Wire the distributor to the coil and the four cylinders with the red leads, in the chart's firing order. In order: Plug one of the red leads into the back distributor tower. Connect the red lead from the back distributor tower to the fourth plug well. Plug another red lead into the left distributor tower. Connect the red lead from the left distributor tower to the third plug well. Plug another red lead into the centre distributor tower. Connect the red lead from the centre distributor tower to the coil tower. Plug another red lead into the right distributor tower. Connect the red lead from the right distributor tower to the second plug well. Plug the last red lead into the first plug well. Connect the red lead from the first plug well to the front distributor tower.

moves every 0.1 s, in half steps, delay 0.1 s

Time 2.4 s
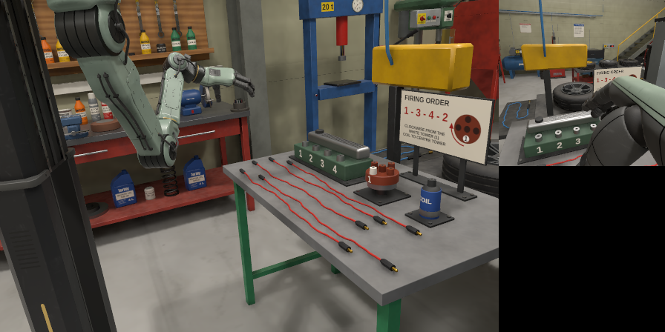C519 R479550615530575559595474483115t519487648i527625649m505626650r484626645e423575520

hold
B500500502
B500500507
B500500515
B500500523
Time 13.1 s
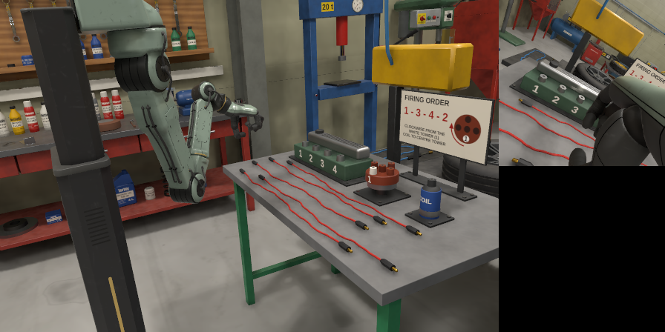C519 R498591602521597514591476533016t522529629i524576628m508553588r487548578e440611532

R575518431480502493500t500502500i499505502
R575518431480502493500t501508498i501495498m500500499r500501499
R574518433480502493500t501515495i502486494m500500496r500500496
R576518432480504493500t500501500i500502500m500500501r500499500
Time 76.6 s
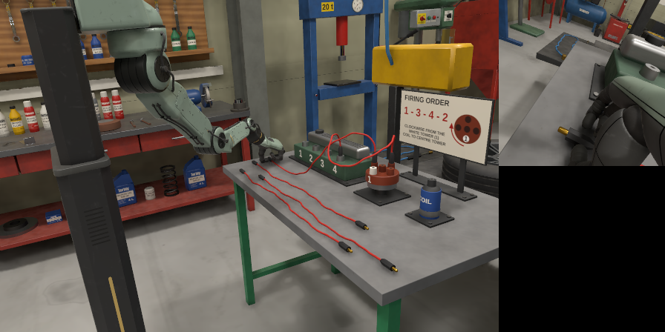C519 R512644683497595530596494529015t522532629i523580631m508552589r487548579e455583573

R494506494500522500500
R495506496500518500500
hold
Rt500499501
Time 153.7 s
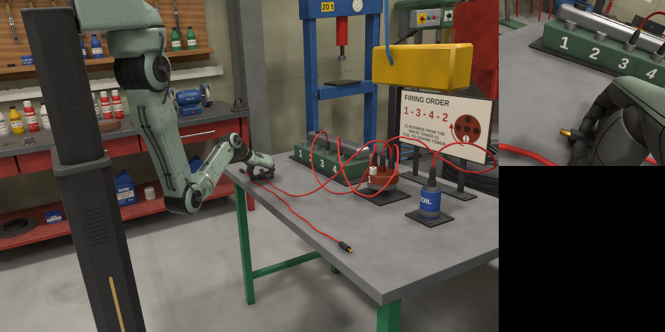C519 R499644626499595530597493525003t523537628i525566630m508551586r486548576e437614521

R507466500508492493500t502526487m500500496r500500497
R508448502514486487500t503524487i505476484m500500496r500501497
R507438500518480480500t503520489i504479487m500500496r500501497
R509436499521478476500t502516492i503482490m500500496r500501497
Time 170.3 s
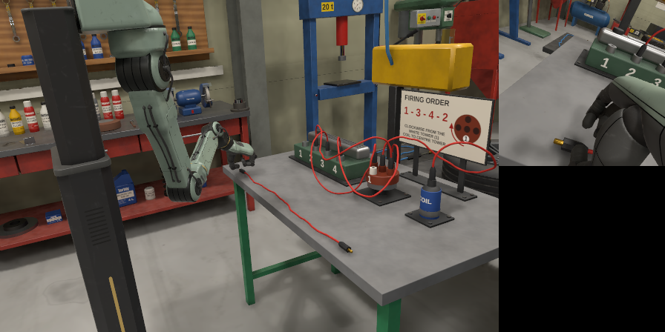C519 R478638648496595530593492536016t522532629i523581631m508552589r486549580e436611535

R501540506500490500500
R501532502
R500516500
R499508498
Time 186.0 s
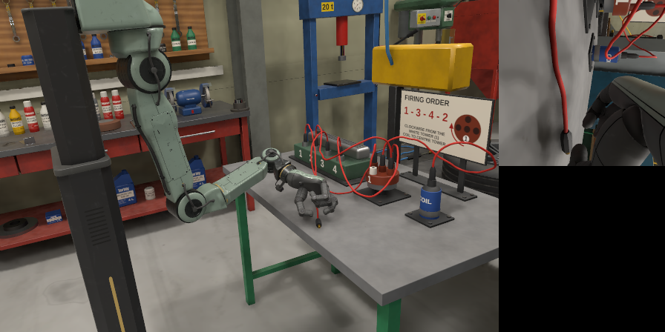C519 R542637515504557418599490497015t523532628i523581630m508552589r486549580e440615511

R500520479
R501528486500502500500
R500526493
R501520497
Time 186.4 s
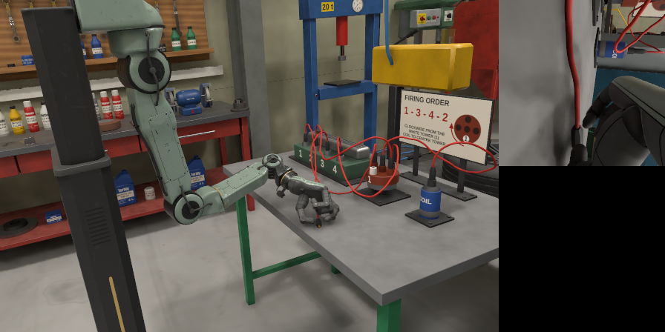C519 R542641512503557418599490496015t523532628i523581630m508552589r486549580e439616510

hold
Rt501499501
hold
Rt502499502
R499504498t502500501i500499500
Rt502504501i501496500
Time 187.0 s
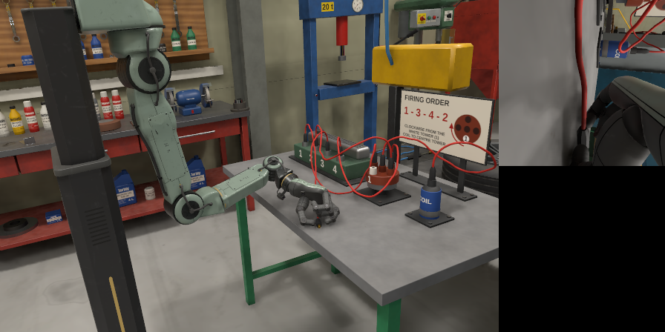C519 R542642513503557418599490496015t520533628i523581630m508552589r486549580e439616510

hold
Ri501496501
Rt502502501i500496501
Ri500495500
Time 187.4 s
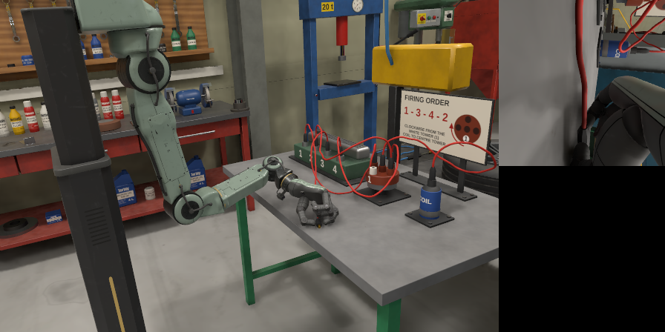C519 R541642512503557418599490496009t520536628i524576631m508552589r486549580e439616510

Rt502502501i500495500
Rt502502501i500495500
Rt502503500i500498500
Rt503507496i502492495m500500498r500500498
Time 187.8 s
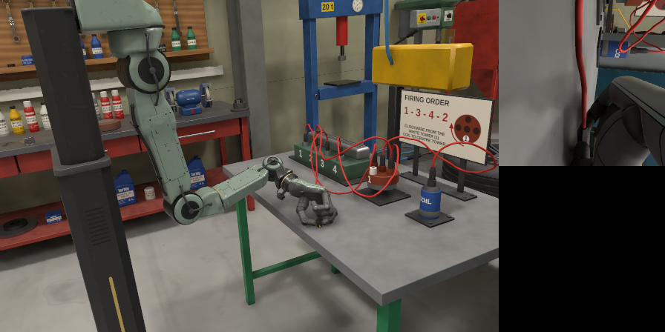C519 R542642512503557418599489496005t520538629i524572631m508552589r486549580e439616510

Rt504517491i504483489m500499496r500500496
Rt505523487i505477484
R501500502m500500496r500500496
R502486503500498496500t504524487i504476485m500500496r500500497
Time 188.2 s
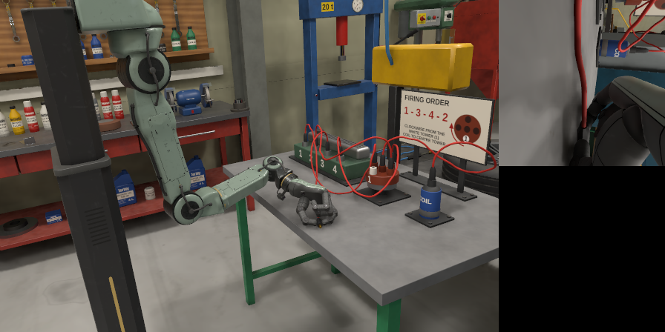C519 R542642512503557418599489496003t521539628i525571630m508552586r486549576e439616510

R504466507501496490500m500500496r500500497
R504450507502496480500t504521489i504479487m500500496r500501497
R504444507503494470500t503517491i504482490m500500496r500501497
R504442507507492464500t503513493i503486492m500500496r500501497
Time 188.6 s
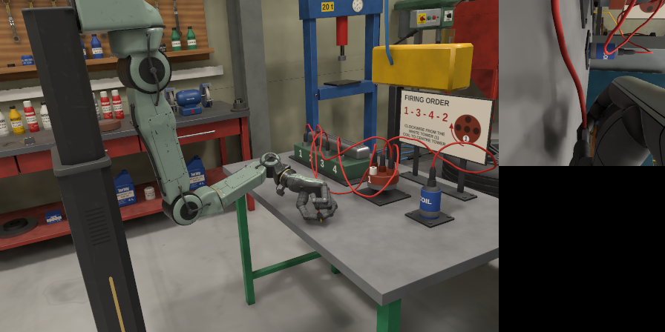C519 R543634513512557419598478499003t521539628i524571631m508552581r486549572e436616508

R504442507509492464500t502515492i503484491m500500496r500501497
R503442505510494466500t503518491i504482489m500501497r500501497
R505442504513494467500t503520489i504480487
R506442506516492468500t504523488i505478486m500502499r500501498
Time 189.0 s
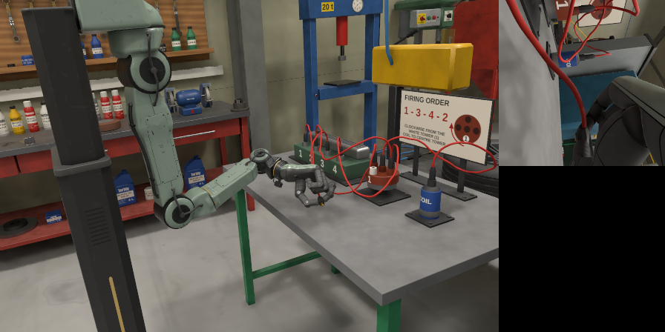C519 R545620515533558426587451501004t521539628i524571631m508553576r486551568e431616504

R506444506517492469500t504525486i505476484r500501499
R508444507520494470500
R508444507522494471500
R512444509523494473500
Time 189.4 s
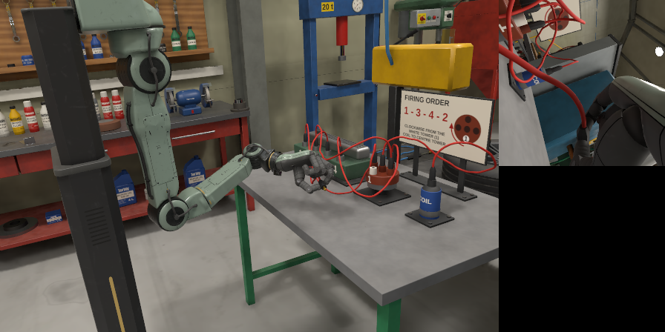C519 R547609517548559435575434497004t521539628i525571631m508554575r486552567e428616502

R514444513525494476500
R517446513526494478500
R521448516529494478500
R524450518531494482500t504523487i504477485
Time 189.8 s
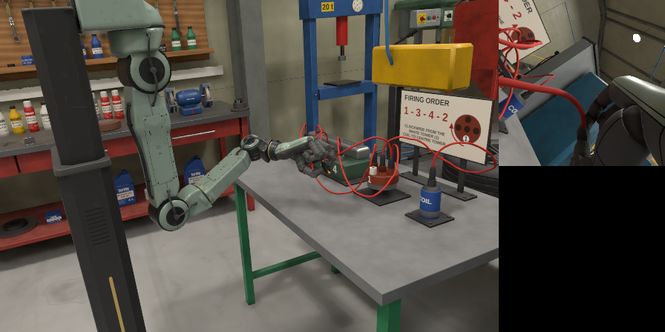C519 R551597521562560450563424486004t521539628i525570631m508554575r486552567e430616504

R526452522532494484500t504519490i503481488m500500499r500501499
R529454522533496485500t503515492i502484490m500501498r500501498
R533456525535496489500t503511495i502488493r500501499
R537462527534496492500i502488493m499500500
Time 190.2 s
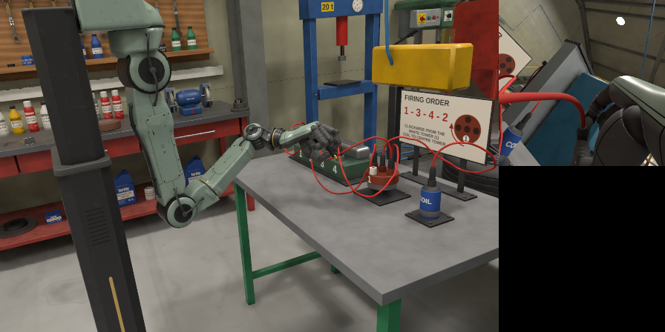C519 R558586526571563468555423468005t521539628i524570631m508555574r486552566e438616509

R539466531534496494500m500499501r500500501
R541470531536496498500
R544474532538496501500t502513494i502487493m500500501
R546476536537496504500m500500501r500499501
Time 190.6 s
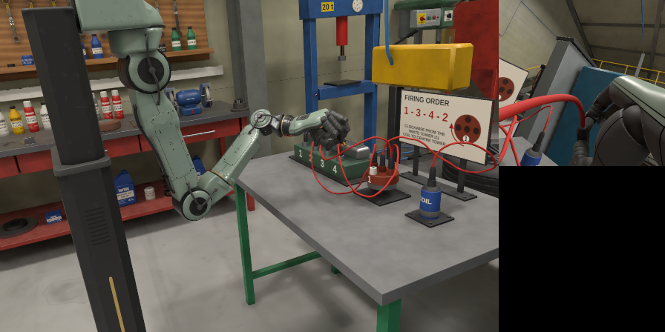C519 R567579534573567488553432449004t521539628i524570631m508554575r486552566e449613516

R549480536536496507500t502516492i503485491
R550486538534498510500t503518491i504482489
R551490540533498513500t503520489i504480487
R554492541532498516500t504523487i505478485
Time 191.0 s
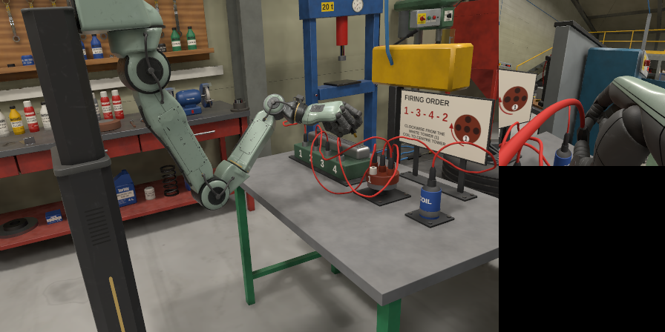C519 R577576543569572508558451435004t521539628i524570631m508554575r486552567e464608523

R555496540532500519500t504525486i505476484
R555506540530502520500t505525486
R554516541527502523500i505476483
R545536534525500527500
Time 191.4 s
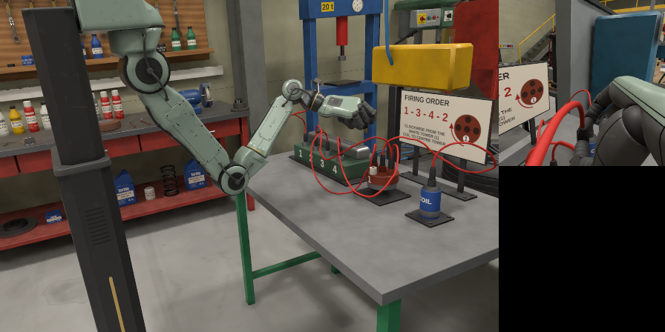C519 R589577553559577525563477426004t521539628i525570631m508554575r486552567e479599529

R536554523522500526500
R524578514515502517500
R514590508
R505590504t505527485i505474483
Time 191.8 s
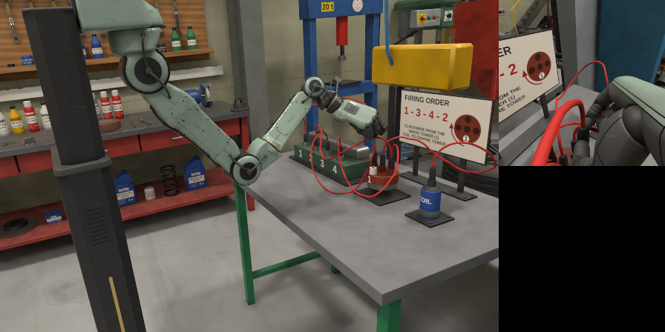C519 R596591558546581536564497423004t521539628i524570631m508554575r486552567e482597528

R502578503t505523488i505477486
R503560501t504520490i504481488m500501498r500501498
R503542501t504516493i503484491
R503522501t503515493m500500499r500501499
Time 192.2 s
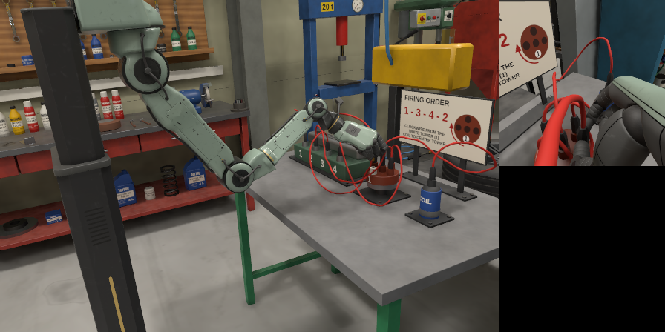C519 R597606558547581535564497423005t521539629i524570632m508555574r486552566e478601526

Rt504518492i503482490m500499501r500500501
R501502502t504520490i500481488
Rt505523489i501479486
Rt505526485i506476483m500500501
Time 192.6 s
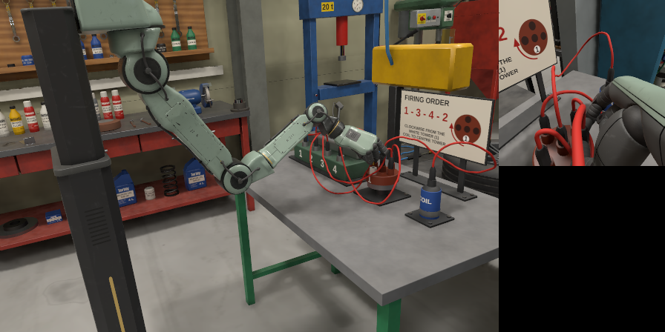C519 R597607558547581536564497423004t521539629i524570632m508554575r486552567e477601526

Rt505528483i506474481
hold
hold
hold
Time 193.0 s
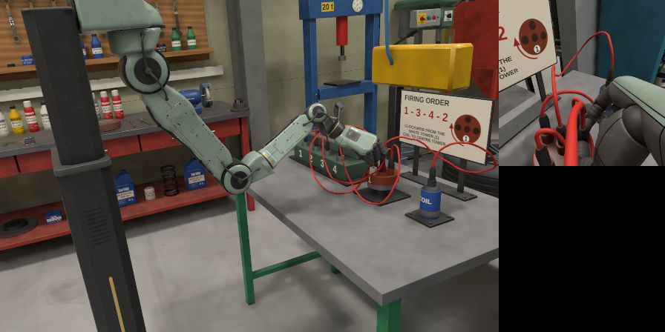C519 R597608558547581535564497423004t520539629i524570632m508554575r486552567e477601526

hold
hold
hold
hold
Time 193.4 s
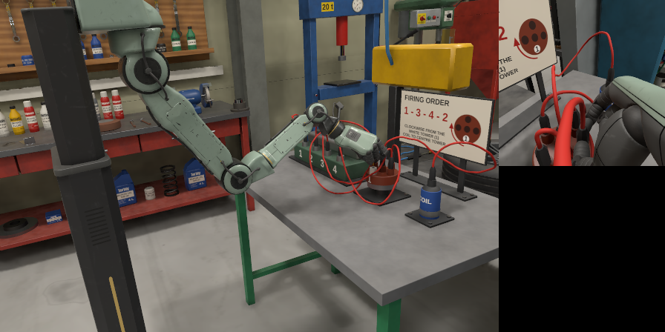C519 R597608558547581535564497423004t520539629i524570632m508554575r486552567e477601526

Rt505527485i505475483
Rt504523488i504478486m500500499
Rt504519491i503482489m500501498r500501499
Rt503515493i502485491r500500499
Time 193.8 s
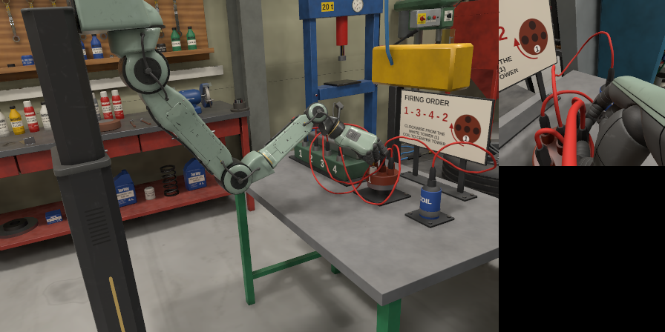C519 R597608558547581535564497423004t520539629i525570632m508554575r486552567e477601526

Rt504516493i502484491m500501500
Rt504517492i503483490m500499501r500499500
Rt504515493i503485491r500500501
Rt504517492i502483490m500499501
